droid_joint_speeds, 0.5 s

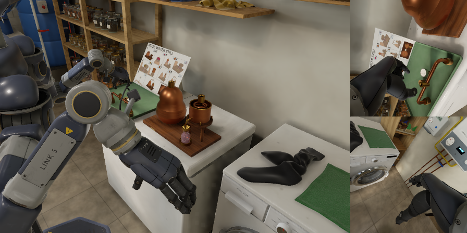R joints 102 79 -43 108 66 -106 34, 311 -528 317, 5 1 -100, 71 -70 3, 96, tips 15 -12 123, 21 106 124, 4 106 125, -13 107 122, -28 104 102. L joints 65 46 -63 117 20 -95 0, 472 351 157, 5 45 -89, -99 11 -1, 29, tips 15 -16 125, 15 -77 126, 6 -44 74, -10 -40 66, -22 -39 60. Torso joints 600. Base. Camera 169 -837 712, 40 75 -53, 89 -46 2

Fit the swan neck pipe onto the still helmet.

[0.00, 0.00, 0.00, 0.00, 0.00, 0.00, 0.00, 0.00, 0.000, 0.000, 0.000, 0.000, 0.000, 0.000, 0.000, 0.000, 0.000, 0.000, 0.000, 0.000, 0.000, 0.000, 0.000, 0.16, -0.15, -0.10, 0.00, -0.09, 0.13, -0.09, 0.69, 0.000, 0.000, 0.000, 0.000, 0.000, 0.000, 0.000, 0.000, 0.000, 0.000, 0.000, 0.000, 0.000, 0.000, 0.000, 0.000, 0.000, 0.000, 0.000]
